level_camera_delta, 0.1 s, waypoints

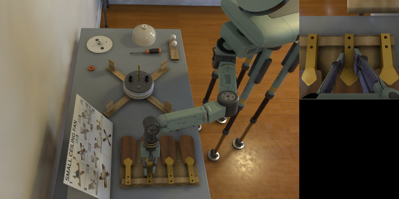R 61 1230 523, 1 91 -42, -100 0 -3, 23. Base. Camera 2042, 4 79 61, 100 -5 0

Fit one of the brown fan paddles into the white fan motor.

R500498500500500500488 B500500500
